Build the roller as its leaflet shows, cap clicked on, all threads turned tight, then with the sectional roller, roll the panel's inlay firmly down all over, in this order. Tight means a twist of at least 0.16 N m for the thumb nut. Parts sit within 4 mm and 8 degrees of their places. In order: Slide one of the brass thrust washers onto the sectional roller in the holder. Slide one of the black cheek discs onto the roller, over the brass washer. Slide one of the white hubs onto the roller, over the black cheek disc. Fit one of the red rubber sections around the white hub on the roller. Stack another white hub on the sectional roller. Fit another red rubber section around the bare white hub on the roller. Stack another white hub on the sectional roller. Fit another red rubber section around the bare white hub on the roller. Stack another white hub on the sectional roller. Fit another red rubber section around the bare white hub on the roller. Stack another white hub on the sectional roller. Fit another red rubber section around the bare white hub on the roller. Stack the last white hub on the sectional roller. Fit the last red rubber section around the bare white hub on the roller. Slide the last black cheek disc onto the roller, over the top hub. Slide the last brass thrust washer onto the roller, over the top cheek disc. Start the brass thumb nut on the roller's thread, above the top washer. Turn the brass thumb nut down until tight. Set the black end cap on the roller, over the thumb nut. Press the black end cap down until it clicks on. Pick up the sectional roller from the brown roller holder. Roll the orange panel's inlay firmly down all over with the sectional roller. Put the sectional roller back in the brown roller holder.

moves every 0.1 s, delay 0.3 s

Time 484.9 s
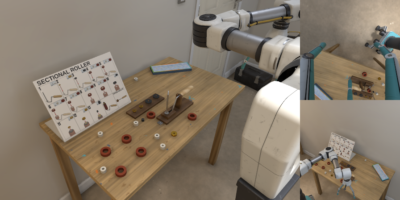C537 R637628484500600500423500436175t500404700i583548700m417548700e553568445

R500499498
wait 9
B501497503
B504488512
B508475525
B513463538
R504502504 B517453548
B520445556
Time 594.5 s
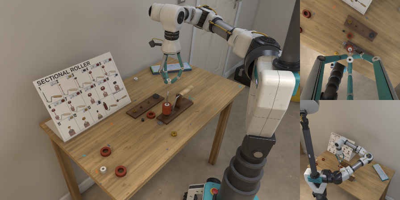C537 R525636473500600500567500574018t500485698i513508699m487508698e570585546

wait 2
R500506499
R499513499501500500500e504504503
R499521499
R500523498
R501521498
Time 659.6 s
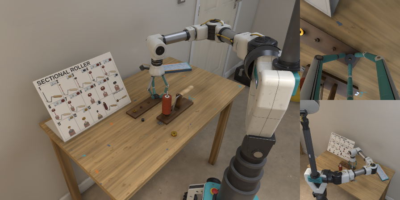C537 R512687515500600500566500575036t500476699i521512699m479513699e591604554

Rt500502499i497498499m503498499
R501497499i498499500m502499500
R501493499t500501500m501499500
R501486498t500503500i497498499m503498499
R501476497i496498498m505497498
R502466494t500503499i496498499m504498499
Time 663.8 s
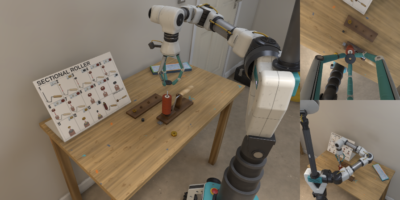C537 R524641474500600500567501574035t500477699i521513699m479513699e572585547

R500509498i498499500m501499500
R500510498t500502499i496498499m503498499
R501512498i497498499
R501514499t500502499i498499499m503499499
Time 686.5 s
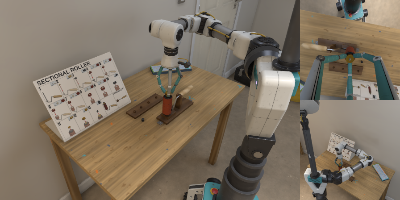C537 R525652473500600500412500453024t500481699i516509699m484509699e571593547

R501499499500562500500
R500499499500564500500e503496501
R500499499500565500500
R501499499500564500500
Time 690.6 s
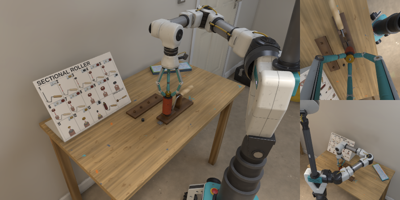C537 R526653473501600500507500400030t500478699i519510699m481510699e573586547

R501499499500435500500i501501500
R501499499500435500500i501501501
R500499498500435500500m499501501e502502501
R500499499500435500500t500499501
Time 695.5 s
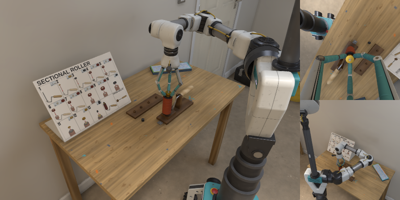C537 R526653473500600500421500561025t500481699i516509699m483510699e572592547

R500498499500565500500
R501498498500566500500e505495502
R501498498500566500500
R501498498501566500500
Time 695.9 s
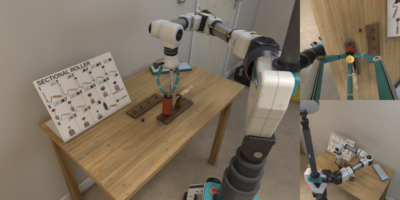C537 R525653473501600500496500600025t500481699i516510699m483510699e572591547

R501498498500565500500
R500498499500565500500
R501498499500566500500e505496502
R501498499500566500500
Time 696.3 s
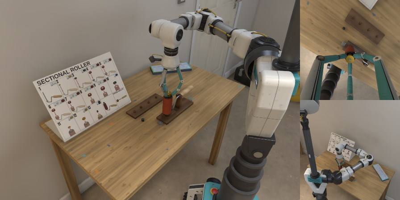C537 R526653473500600500568500573025t500481699i516510699m483510699e573589547

R501498498500566500500
R501498498500565500500
R501498498500565500500e503497501
R500498498500565500500
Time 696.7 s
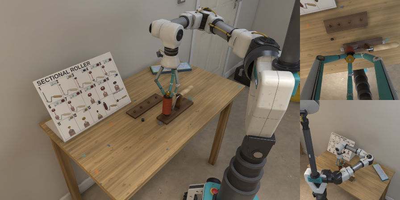C537 R525653473500600500599500514025t500481699i516510699m483510699e573588548

R500498498500566500500
R501498498500566500500e504494501
R501498498500566500500
R501498498500564500500
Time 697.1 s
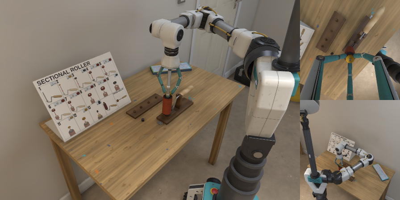C537 R525653473499600500574500433025t500481699i516510699m483510699e573587548

R501498498500557500500
R500498499500546500500
R500498499500529500500
R501498499500514500500
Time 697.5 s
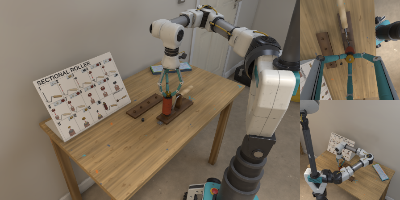C537 R526653473499600500515500401025t500481699i516509699m483509699e573585547

Rt500506499i491495497m508492497
hold
hold
hold
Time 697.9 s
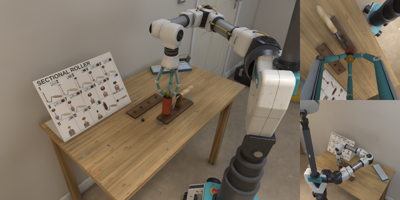C537 R525653473500600500473500404025t500481699i516509699m483509699e573585547

Rt500505499i494496498m507495498
R501498499500498500500t500502499i498499499m502498499
R501498498500487500500t500499500i501500500m499500500
R501498498500473500500t500499500i501501500m499501500
R500498498500457500500t500498500i502501500m499501500e502500501
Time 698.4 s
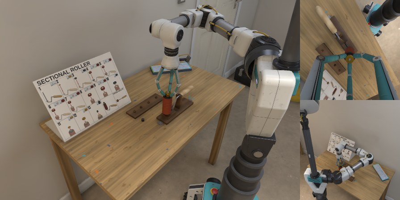C537 R526653473500600500472500404026t500480699i516509699m482509699e573585547

R500498499500445500500t500497500i502501500m498502500
R500499499500438500500t500496500i503502500m497502500
R501499499500435500500t500498500i503502500
R501499499501435500500t500499500i503501500m499501500
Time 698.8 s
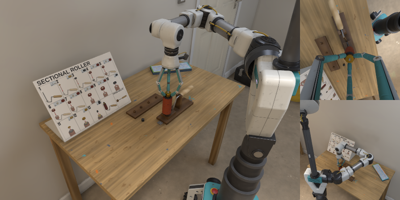C537 R526653473500600500498500400029t500479699i517510699m481509700e573585547

R501499499501435501500m500501500e503504502
R501499498500435501500i501500500
R501499498500434500500
R501499499500434500500
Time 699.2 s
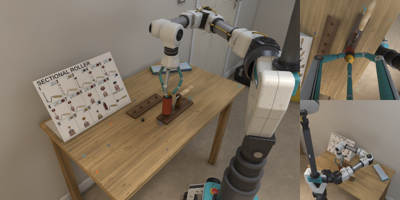C537 R526653473500600500567500426036t500475699i520512699m478511700e573587547

R500499499500434500500e502504501
R500499499500435500500
R501499499500435500500
R501499498500435500500e503503502
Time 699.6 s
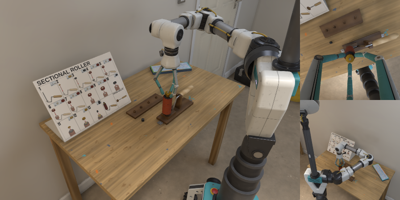C537 R525653473500600500600500505036t500475699i521512699m478512700e573588547

R501499498500435500500
R501498498500434501500
R501499499500434500500
R500499499500434500500
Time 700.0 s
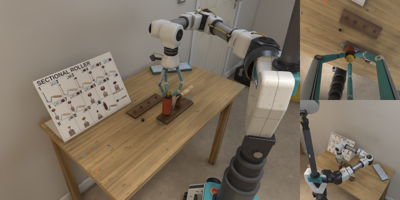C537 R526653473500600500568500573036t500475699i521512699m478512700e573589547

R500499499500435500500e502503501
R500499499500435500500
R501498499500435500500
R501499499500435500500
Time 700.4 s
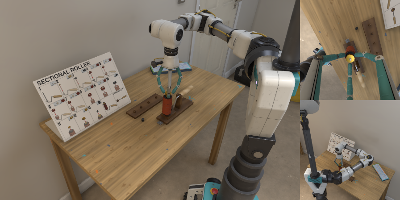C537 R526653473501600500496500600036t500475699i521512699m478512700e572591547

R501499499500435500500e503504502
R501499498500435500500
R501499498500434500500
R500499498500434500500e503502502
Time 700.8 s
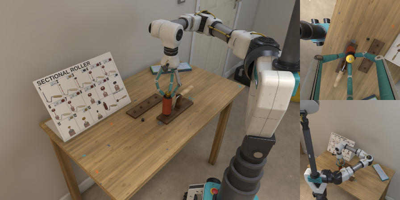C537 R526653473501600500427500568036t500475699i521512699m478512700e572592547

R500499499500436500500
R501498499500443500500
R501499499500454500500
R501499499500471500500
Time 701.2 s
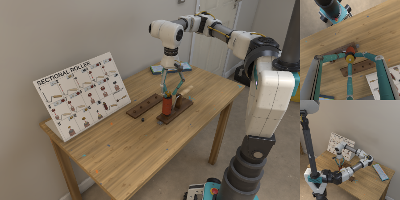C537 R526653473500600500400500497036t500475699i521512699m478512700e571593547

hold
hold
Rt500503500i498499500m503499500
Rt500508500i493496500m508496500
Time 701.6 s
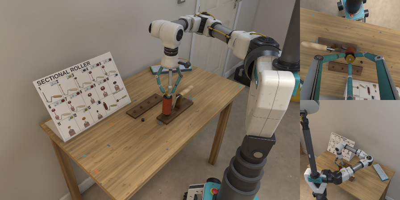C537 R526653473500600500414500449036t500475699i521512699m478512700e572593547

Rt500501500i499499500m502499500
Rt500505499i493496498m507496498
Rt500508497i489494496m512493495
Rt500510497i488493496m513493495
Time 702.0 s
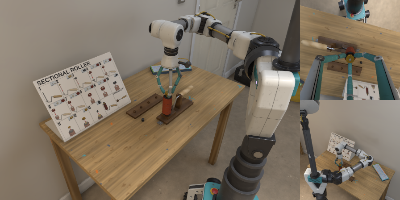C537 R526653473500600500415500447028t500480700i518510700m482510700e572593547

Rt500506498i491495497m510495497
Ri491494497
Rt500506498i490494497m510495497
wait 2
R500499498500512500500t500507498i489494496m511494496
R500499498500527501500
R500500498500544501500m512494496e504498502
R501499498501556500500t500508498i488495496
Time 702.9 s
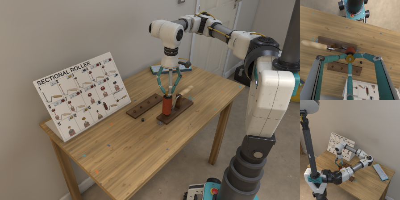C537 R526653473500600500415500448025t500481698i517510699m483509699e572593547

R501499498500562500500m511493496
R500499498500565500500i487495496m511492496e503496501
R500499499500565500500
R501499499500565500500
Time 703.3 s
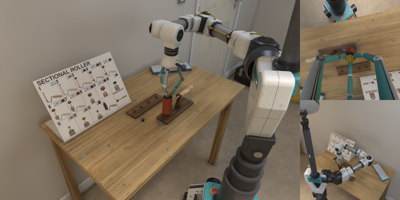C537 R526653473500600500400500498025t500481698i517509699m484510699e572593547

R501499498500565500500
R501499499500566500500
R501499499500566500500e504496501
R501499499500566500500
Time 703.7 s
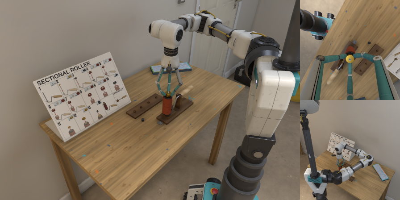C537 R525653473500600500421500561025t500481699i517509698m484510699e572591547

R501499499500565500500
R501499499500565500500
R500499499500565500500e504498502
R500499498501565500500
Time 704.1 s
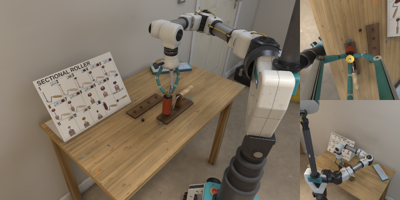C537 R526653473501600500487500599025t500481699i517509699m484510699e572590547

R501499498501566500500
R501499498500566500500e505495502
R501499499500566500500i486496496m511492496
R501499499500565500500
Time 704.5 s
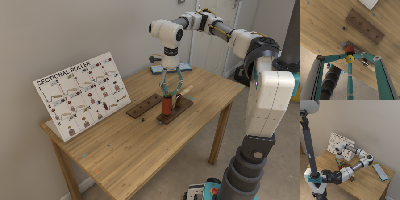C537 R525653473500600500560500580025t500481699i517509698m484510699e572590547

R501499499500565500500
R501499498500565500500
R501499498500565500500e504497502
R501499498500565500500
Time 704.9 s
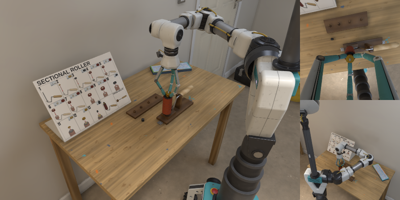C537 R525653473500600500599500514025t500481699i516509698m484509699e573588547

R500499498500566500500
R501499499500566500500
R501499499500566500500e504495501
R501499498500564500500
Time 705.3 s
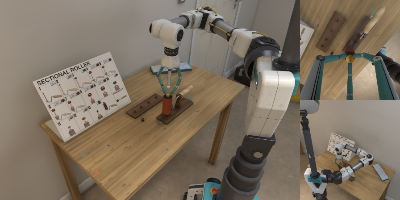C537 R526653473500600500574500433025t500481699i516510699m484509699e573587548

R501499498500556500500
R500499498500546500500
R500499499500529500500i488494496
hold
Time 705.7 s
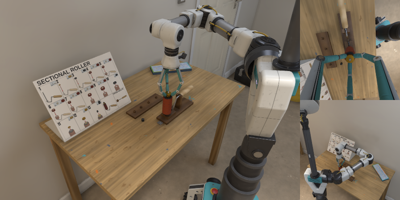C537 R526653473499600500506500400025t500481699i516510699m483509699e573585547

hold
R501499499500501500500
hold
hold
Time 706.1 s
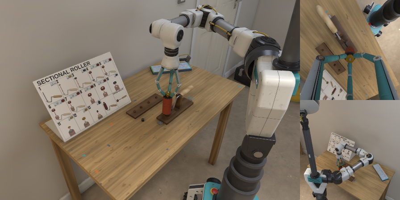C537 R526653473500600500474500404025t500481699i516509699m484509699e573585547

Rt500506498i490496497m509494497
R500499498500498500500t500502499i497499499m503498499
R501499498500487500500t500499500i501500500m499500500
R501499498500473500500t500499500i501501500m499501500
R501499499500456500500t500498500i501501500m498501500
R500500499500445500500t500498500i502501500m498502500e503504502
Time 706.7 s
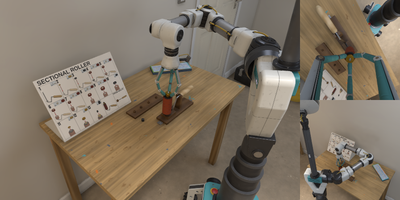C537 R526653473500600500473500404025t500481698i517509699m483509699e573585547

R500499499500438500500t500498500
R501499498500436500500t500498500i502501500
R501498498500435500500i502501500m499501500e502503501
R501499499500435500500t500498501
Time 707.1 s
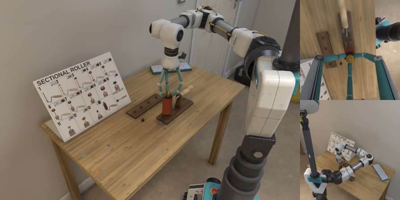C537 R526653473500600500526500403031t500478699i519511699m480511699e573586547

R501499499500434500500i501501501
R501499499500434500500
R500499499500435500500m499501500e502503501
R500499498500435501500
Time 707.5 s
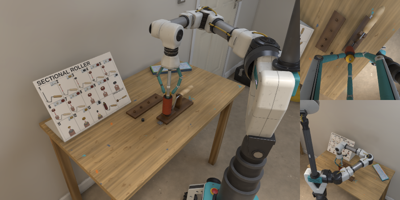C537 R526653473500600499586500449035t500476699i521512699m479512699e573587547

R501499498500435501500
R501499498500434501500
R501499499501435500500
R500499499501435500500e501502501
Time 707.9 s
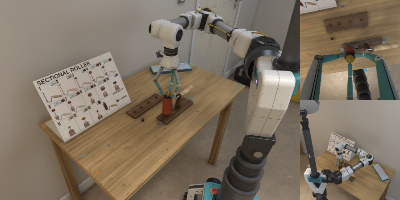C537 R525653473500600500597500524037t500475700i521512700m478513699e573588547

R501499499500435500500
R501499499500435500500
R501499499500435500500
R500499499500434500500
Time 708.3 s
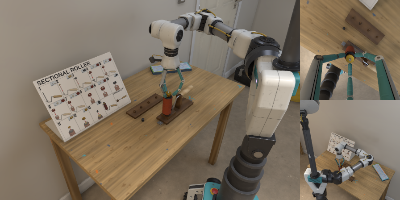C537 R526653473500600500560500580037t500475700i521512700m478513699e572590547

R500499498500434500500e503503502
R500499499500435500500
R501499499500435500500
R501499499500435500500
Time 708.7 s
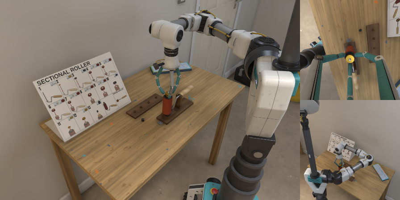C537 R526653473500600500476500597037t500475700i521512700m478513699e572591547

R501499499500434500500e504503502
R501499498500435500500
R501498498500435500500
R501499498500436500500
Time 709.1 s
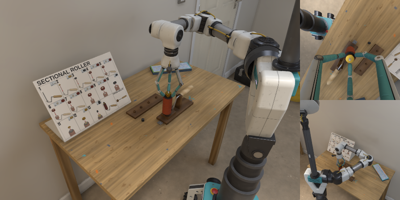C537 R526653473500600500415500553037t500475700i521512700m478513699e572592547

R500499499500443500500e503503502
R500499499500454500500
R501499499500471500500
hold
